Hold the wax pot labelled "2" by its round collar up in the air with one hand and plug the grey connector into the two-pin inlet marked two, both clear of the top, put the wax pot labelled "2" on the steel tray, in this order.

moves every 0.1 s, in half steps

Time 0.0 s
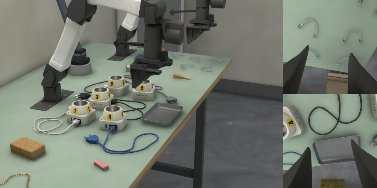C522 R497645613499600502540499592075 L555646748498600499539501592075

L500500500500500500492
R499500514494502494500 L479504487498498492500
R500500537487508485500 L444508465495496480492
R498500554482512476500 L416510449493496472500
R500496557481510470500 L410504443491496468492
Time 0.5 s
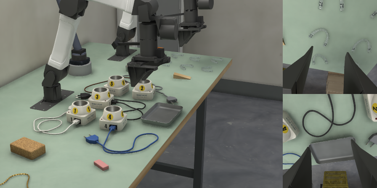C522 R497646620509599494544502590075 L543648740510599496538500592053

R502496556482510469500 L412506446489494467500
R502498556482512471500 L409512448490492469492
R501500555482514471500 L410514450491494471500
R498502554482512471500 L412514449491494471494
R498500554483512470500 L409512448490494469500
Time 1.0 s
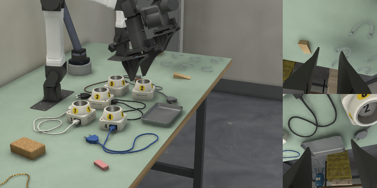C522 R497646634530593478553503585075 L521651727535593488534500594038

R501498555483512470500 L412510449490492469497
R503500554483512470500 L414516450491494471500
R502502556482512471500 L416524453493494472500
R500504557482512471500 L415524451493494472500
R499504556483512470500 L419520449494494473500
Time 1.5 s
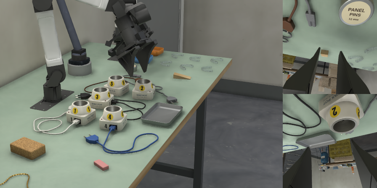C522 R497647647544582463560503580075 L502655715554583483530500595035

R499508556484512472500 L419518449494494473500
R501516555483512473500 L418514448491496473500
R501516543486508480500 L435510458493498479500
R500514521492504491500 L467506477496498489500
hold
